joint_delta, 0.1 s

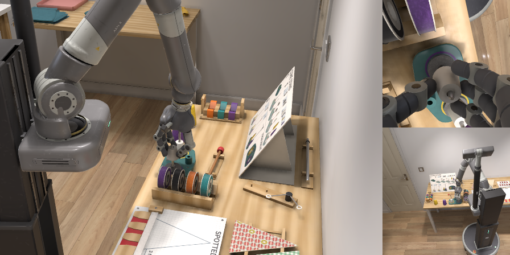R joints -23 33 13 130 -2 25 -125, 351 247 104, -13 8 -99, -84 52 16, 29, tips 0 -25 176, 30 15 176, 0 28 179, -30 18 176. Torso joints 900. Base. Camera 416 -1146 1010, 0 86 -51, 100 1 1

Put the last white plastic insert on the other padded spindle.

R496531495495504468508485t500508497i500501500m500486496r500500500 T499 B500500500
